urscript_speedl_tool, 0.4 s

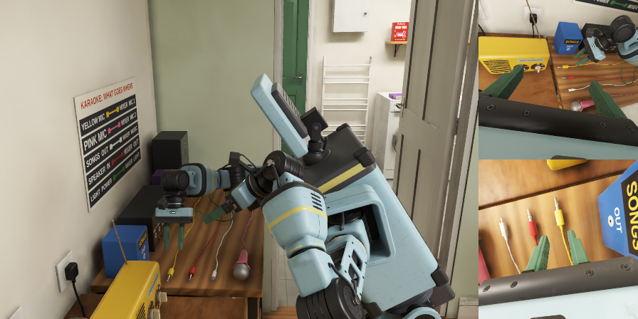R -216 646 1179, -2 92 -38, -100 0 6, 32. L -54 415 953, -71 59 39, 42 -9 90, 110. Base. Camera 725, 0 29 96, 100 1 0

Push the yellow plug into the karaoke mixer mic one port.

speedl(in_tool([0.028, 0.013, 0.093, 0.01, 0.00, -0.02]), a=5) # right
rq_move(181) # right
speedl(in_tool([0.000, 0.000, 0.000, 0.00, 0.00, 0.00]), a=5) # left
rq_move(0) # left
set_base([0.000, 0.000, 0.000])
